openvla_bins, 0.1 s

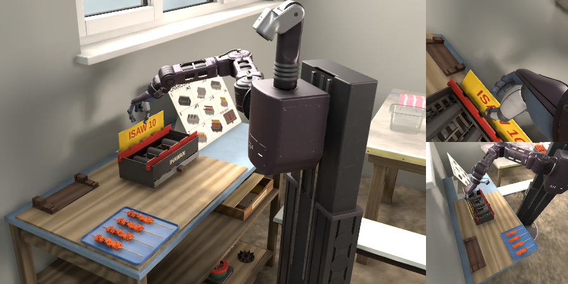R -274 -82 1677, -10 93 36, -97 -17 18, 32, tips 12 17 105, 20 61 105, 6 61 105, -9 34 55, -18 33 50. Base. Camera 844, 2 -91 -41

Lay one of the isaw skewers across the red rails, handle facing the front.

127 138 112 129 117 122 103 128 128 128 128 128 128 128 128 128 128 128 128 128 128 128 128 128 128
